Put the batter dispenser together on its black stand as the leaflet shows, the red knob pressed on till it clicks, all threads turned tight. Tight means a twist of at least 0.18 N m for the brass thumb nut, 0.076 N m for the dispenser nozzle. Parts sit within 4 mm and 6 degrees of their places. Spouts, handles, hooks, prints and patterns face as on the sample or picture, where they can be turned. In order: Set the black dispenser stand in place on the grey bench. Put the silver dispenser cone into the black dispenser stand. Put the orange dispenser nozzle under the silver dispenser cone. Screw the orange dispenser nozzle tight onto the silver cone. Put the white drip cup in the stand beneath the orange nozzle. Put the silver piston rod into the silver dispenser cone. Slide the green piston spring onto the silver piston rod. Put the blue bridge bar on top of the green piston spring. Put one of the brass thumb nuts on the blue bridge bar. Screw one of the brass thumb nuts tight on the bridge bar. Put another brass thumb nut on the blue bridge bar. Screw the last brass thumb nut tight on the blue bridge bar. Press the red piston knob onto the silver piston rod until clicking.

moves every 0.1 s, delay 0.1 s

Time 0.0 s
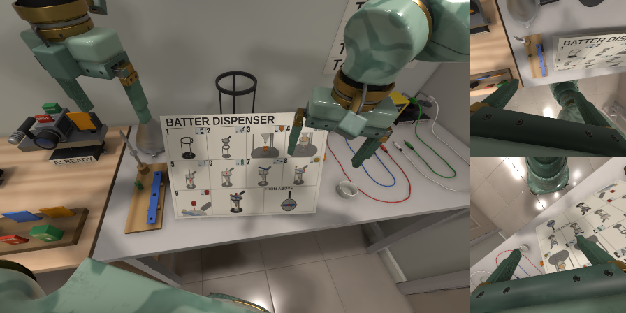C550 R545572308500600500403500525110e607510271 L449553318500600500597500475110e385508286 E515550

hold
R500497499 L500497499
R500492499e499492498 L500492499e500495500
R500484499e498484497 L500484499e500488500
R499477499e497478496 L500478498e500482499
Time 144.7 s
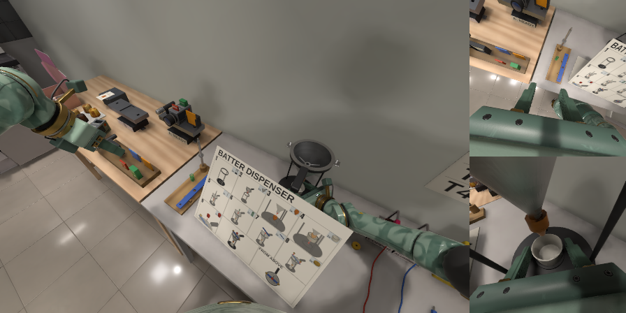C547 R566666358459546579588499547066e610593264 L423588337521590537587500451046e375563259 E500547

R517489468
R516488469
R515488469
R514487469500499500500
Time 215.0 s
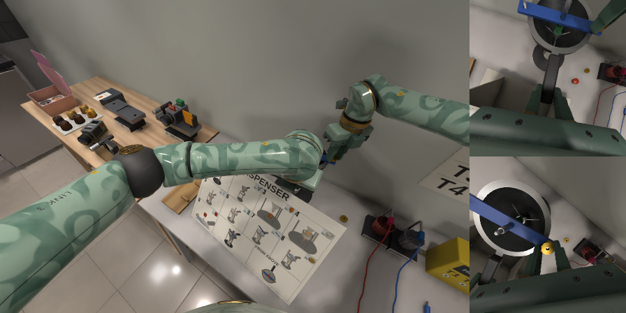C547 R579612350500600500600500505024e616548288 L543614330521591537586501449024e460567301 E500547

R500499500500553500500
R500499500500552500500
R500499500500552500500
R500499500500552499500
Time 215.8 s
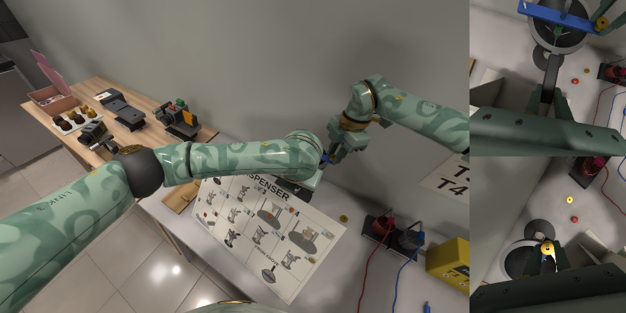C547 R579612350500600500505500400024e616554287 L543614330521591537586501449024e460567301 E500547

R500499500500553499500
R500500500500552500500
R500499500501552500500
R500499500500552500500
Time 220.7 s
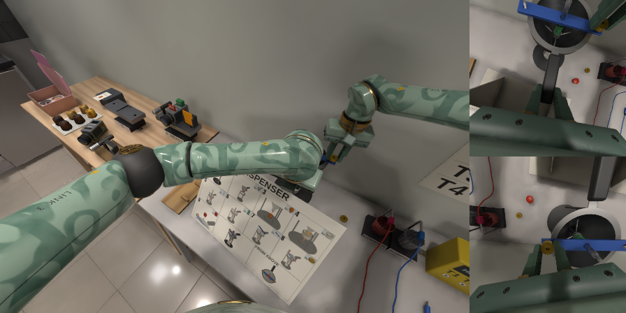C547 R580612350500600500410500544024e615539289 L543614330521591537586501448024e460566301 E500547

R500499499500554500500
R500499499500554500500
R500500500500554500500
R500500500500555500500
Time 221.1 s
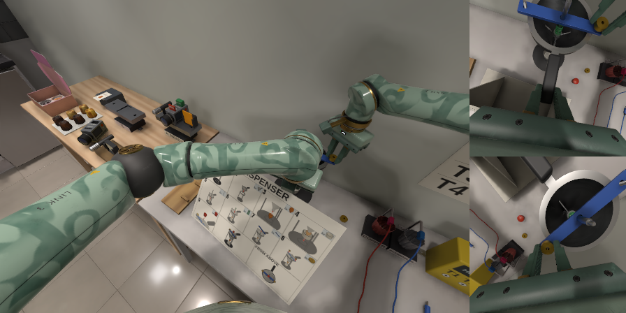C547 R579612350500600500469500595024e616541289 L543614330521591537586501449024e460566301 E500547

R500499500500554500500
R499499499500554500500
R500499500500554500500
R500499500500554500500
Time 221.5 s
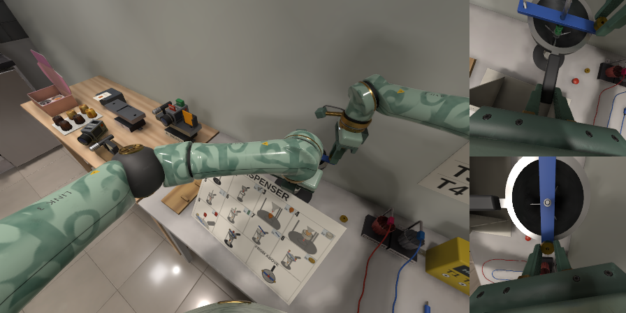C547 R579612350500600500548500588024e616544289 L543614330521591537586501449024e460567301 E500547

R500499500500555499500
R500499500500554499500
R500500500501554500500
R500499500501554500500
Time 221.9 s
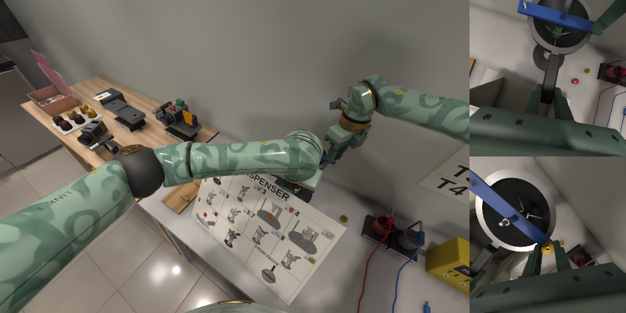C547 R579612350500600500597500525024e616547288 L543614330521591537586501449024e460567301 E500547

R500499499500555500500
R500499500500554500500e499511499
R500500500500555500500
R500500500500555500500
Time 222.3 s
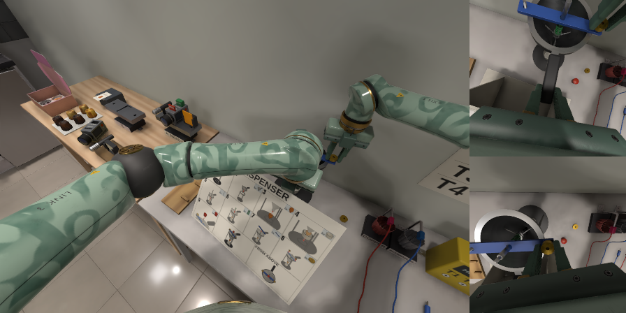C547 R579613350500600500584500446024e616551287 L543614330521591537586501449024e460567301 E500547

R500499500500553500500
R500499500500553499500
R500499500500554499500
R500500499500555500500
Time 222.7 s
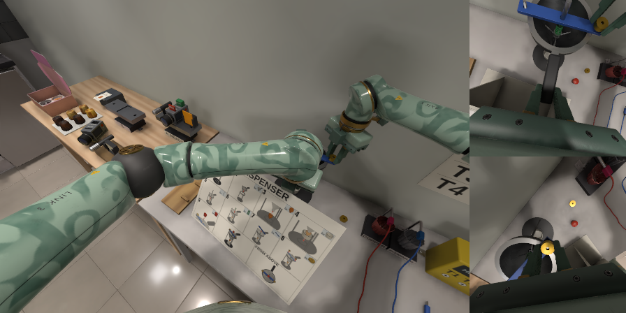C547 R579613350500600500519500402024e615555287 L543614330521591537586501449024e460567301 E500547

R500499499500555500500
R500499500500554500500
R500499500500554500500
R500499500500554500500
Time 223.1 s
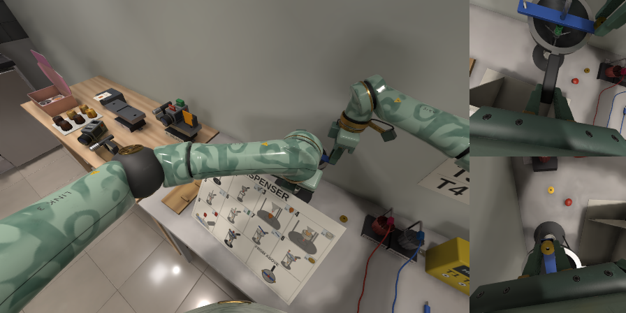C547 R579613350500600500442500419024e615558287 L543614330521591537586501449024e460567301 E500547

R500500500500550500510
R500500500500531500500
R500500499
hold
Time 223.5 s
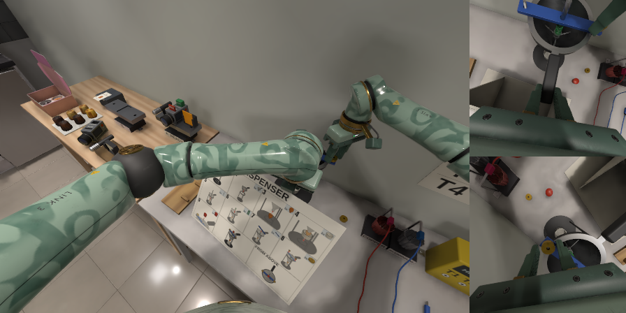C547 R579613351500600500406500465034e614561286 L542614330521591537586502448024e460567301 E500547

R500500499500496500500
R500500499500477500500
R500499500500457500500
R499499500500448500500
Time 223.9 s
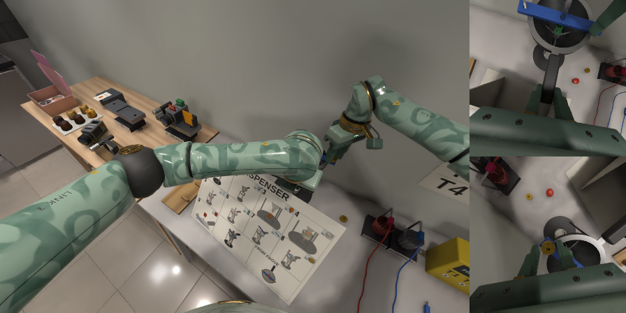C547 R579613350500600500417500444034e615559287 L542614330521591537586502448024e460567301 E500547

R499499499500446500500
R500499499500446500500
R500499500500445500500
R499500500500446500500
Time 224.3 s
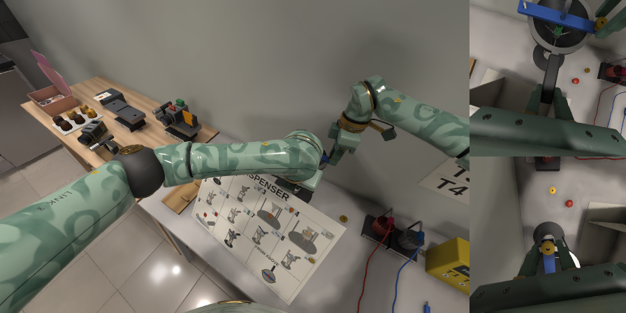C547 R579613350500600500483500401034e615555287 L542614330521591537586502448024e460567301 E500547

R499499499500446500500
R500499499500446500500
R500500500500446500500
R500500500500447500500
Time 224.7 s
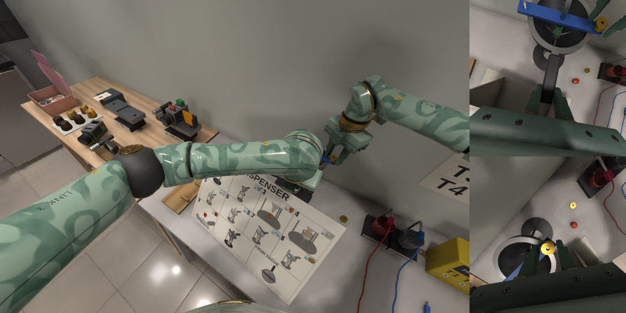C547 R579613350500600500560500420034e616551288 L543614330521591537586502448024e460567301 E500547

R500499499500446500500
R500499499500446500500
R500499500500445500500
R499499500500445501500
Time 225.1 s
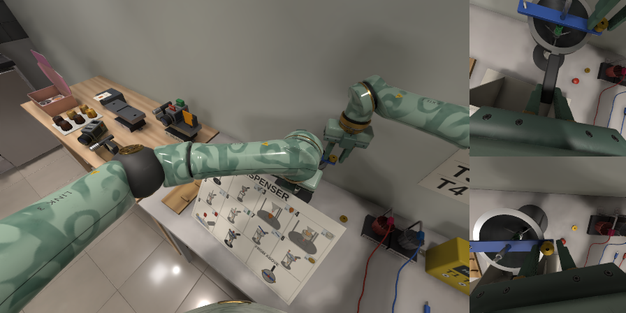C547 R579613350500600500599500488034e616548288 L542614330521591537586502448024e460567301 E500547

R499499500500446501500
R500499499500447500500
R500500499500446500500
R500500499500446500500
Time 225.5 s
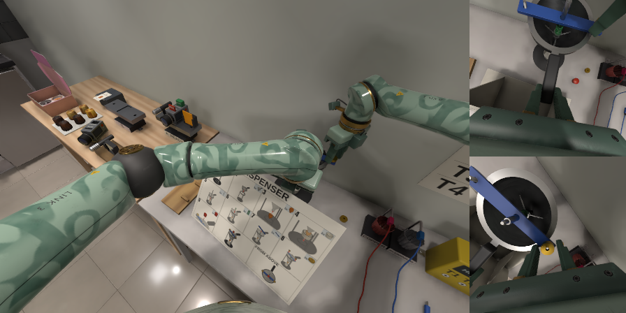C547 R579613350500600500577500564034e616545289 L542614330521591537586502448024e460567301 E500547

R500499500500446500500
R499499500500446500500
R499499500500445500500
R500499499500446500500
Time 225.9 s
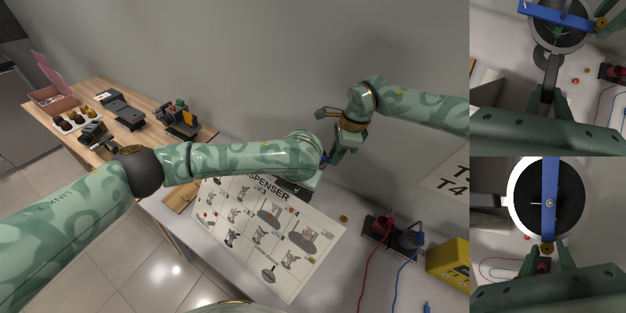C547 R579613350500600500506500600034e615542289 L543614330521591537586502448024e460567301 E500547

R500499499500446500500
R500500499500446500500
R500500500500446500500
R499499500500445500500
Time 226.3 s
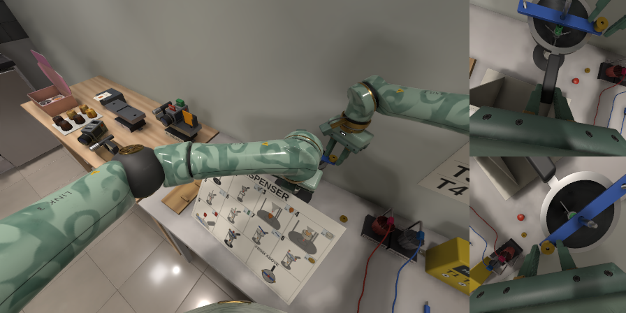C547 R579613350500600500431500573034e615540289 L542614330521591537586502448024e460567301 E500547

R499499500500450500500
R499499499500469500500
R500500499500489500500
hold
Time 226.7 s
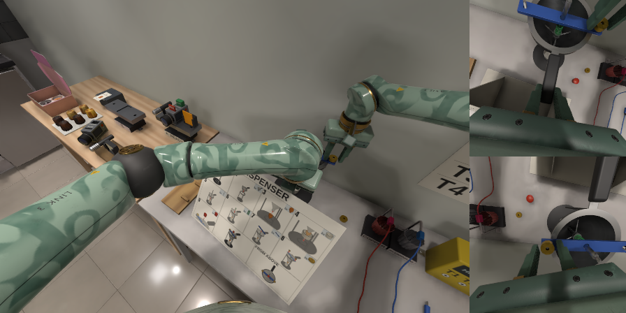C547 R579613350500600500403500523034e615539289 L543614330521591537586502448024e460567301 E500547

R500499500500500500500
R500499500
hold
R500500499500500500487
hold
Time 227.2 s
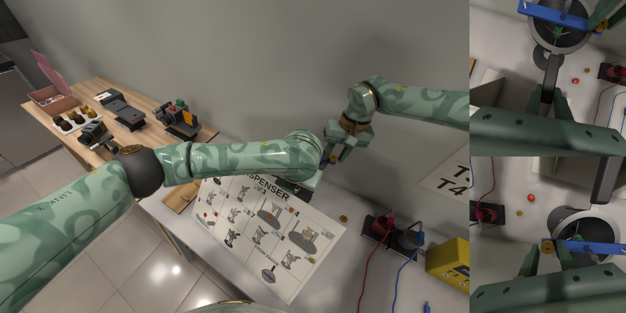C547 R579613350500600500402500522033e615539289 L542614330521591537586502448024e460567301 E500547

hold
hold
R499499500500503500496
R500499500500518500500
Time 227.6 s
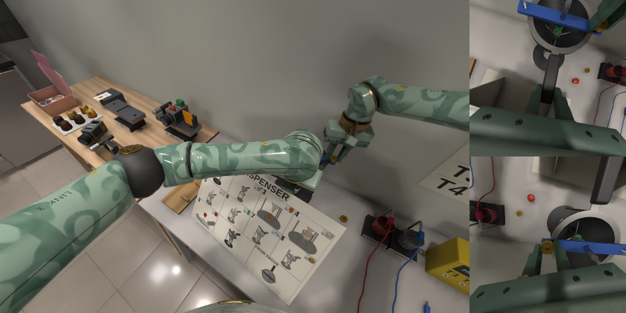C547 R579613350500600500403500524024e615539289 L543614330521591537586502448024e460567301 E500547

R500499500500533500500
R500499499500540500500
R499500499500542500500
R499500499500542500500
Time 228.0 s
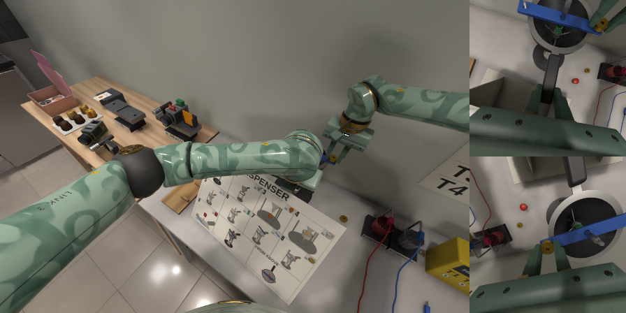C547 R579613350500600500430500571024e615540289 L542614330521591537586501448024e460567301 E500547

R500499500500542500500
R500499500500542500500
R500499500500542500500
R500500499500542500500
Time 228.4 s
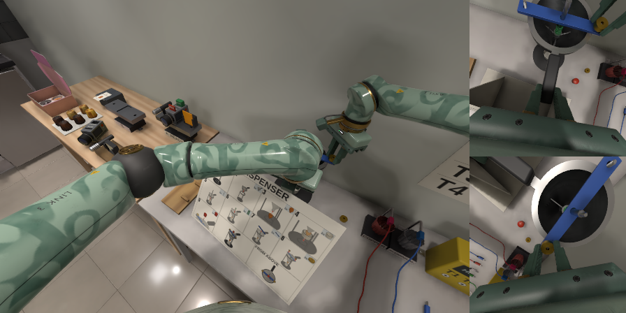C547 R579613350500600500486500599024e616542289 L543614330521591537586501449024e460567301 E500547

R500500499500542501500
R500499500500542501500
R500499500500541500500
R499499500500542500500
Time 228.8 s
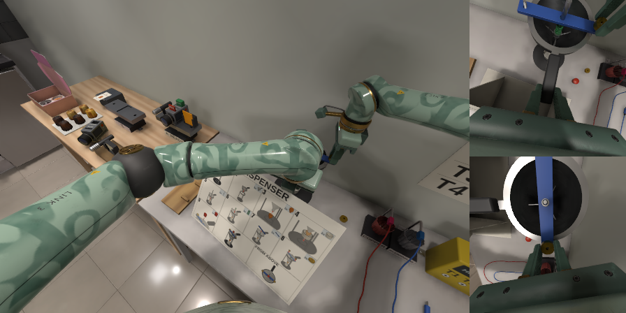C547 R579613350500600500547500588024e616544289 L543614330521591537586501449024e460567301 E500547

R500499500500542500500
R500499500500542500500
R500500500500542500500
R500499500500542500500
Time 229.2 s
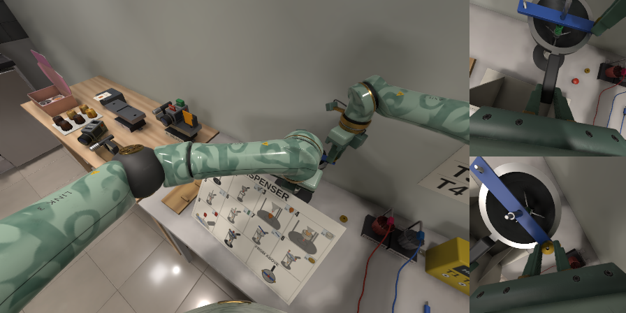C547 R579613350500600501590500543024e616546288 L543614330521591537586501449024e460567301 E500547

R500499500500542500500
R500499500500542500500
R500499500500542500500
R500499500500542500500
